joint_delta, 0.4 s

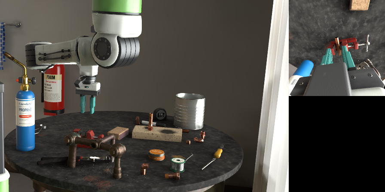R joints -109 80 94 73 -81 -84 -10, 526 525 899, 0 1 -100, 71 -71 0, 30. Torso joints 429. Camera -317 -1043 1349, 58 79 -21, 81 -58 5

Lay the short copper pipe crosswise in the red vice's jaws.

R500506495502495492499500
